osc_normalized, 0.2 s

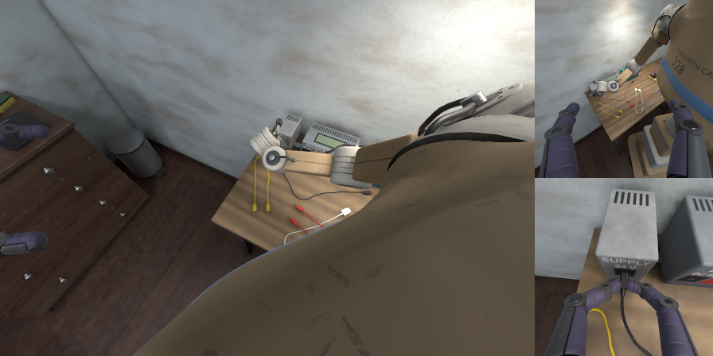R 458 -410 877, 31 -56 -77, -88 -48 0, 5, tips 0 -12 143, 0 10 143. L 304 91 1331, -15 -89 -43, -99 17 0, 126, tips 0 75 146, 0 -74 147. Base. Head -38 59. Camera 67 -37 1512, 41 -32 -86, -62 -79 0

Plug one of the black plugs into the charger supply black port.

[-0.010, 0.022, -0.003, 0.000, 0.000, 0.000, 1.00, 0.000, -0.154, 0.123, 0.000, 0.193, 0.199, 0.006, -0.009, 0.000, 0.000, 0.000, 0.000, -1.00, 0.000, 0.000, 0.000, 0.000, 0.000, 0.000, 0.000, 0.000, 0.000, 0.000, 0.000]
